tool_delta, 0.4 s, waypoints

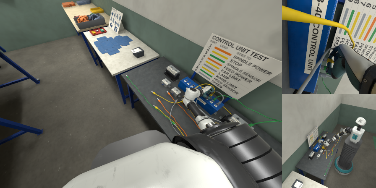R 560 622 411, 85 40 -36, 44 -14 89, 1, tips 15 35 106, 19 59 108, 7 45 62, -10 44 56, -22 42 51. Base. Head -18 55. Camera 730, 0 82 57, 100 0 0

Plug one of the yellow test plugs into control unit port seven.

R517495508499501504499t506524484i505477483m500500500r500500500l500500500 B500500500 E500500
